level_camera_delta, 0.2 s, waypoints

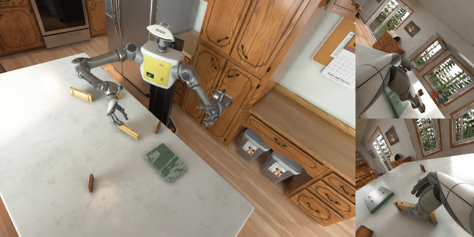R -173 938 794, 73 58 -36, -41 -4 -91, 36, tips 14 25 134, 25 77 135, 6 77 135, -11 77 131. L 277 750 757, -97 4 -22, -22 6 97, 104, tips 9 10 133, 25 -112 135, 7 -113 135, -11 -113 131. Base. Camera 1959, 13 73 67, 98 -18 0

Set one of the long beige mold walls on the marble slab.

R505511497500500500497t500502500i500499500m500499500r500498500 L500500500500500500500
